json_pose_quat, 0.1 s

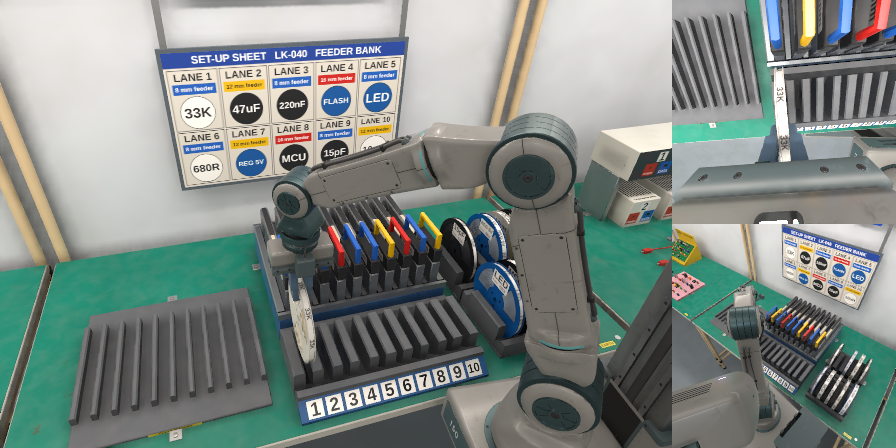R 434 -273 212, 1 0 -100, -99 -11 -1, 13. Base. Camera 507 362 827, -17 -80 -58, -98 19 3
{"arm": {"position": [0.434, -0.273, 0.212], "rotation": [0.001, -0.743, 0.669, -0.003], "gripper": 0.013}, "base": [0.000, 0.000, 0.000]}

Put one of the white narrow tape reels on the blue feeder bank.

{"arm": {"position": [0.433, -0.274, 0.185], "rotation": [0.001, -0.744, 0.669, -0.002], "gripper": 0.000}}
